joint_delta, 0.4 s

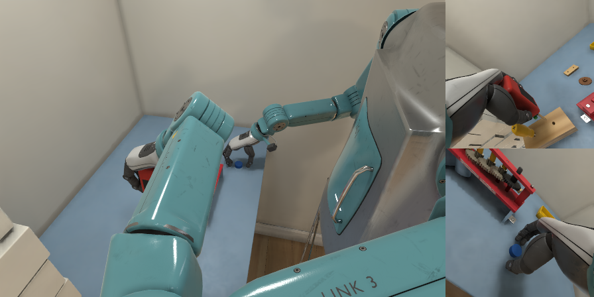R joints -1 37 -22 110 14 -55 31, 401 -267 15, 0 0 -100, 100 8 0, 48, tips 15 15 124, 24 78 125, 7 78 125. L joints 84 38 -87 120 41 -85 87, 487 114 263, 6 -6 -100, -100 -6 -6, 36, tips 13 -17 124, 24 -68 125, 7 -68 125. Torso joints 372. Base. Camera 254 418 657, 22 -74 -63, -96 -29 0

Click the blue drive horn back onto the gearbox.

R500500500501500499500500t500500500i500499500m500501500 L471501477489459524510485t504468491i497519494m498520491 B500500500
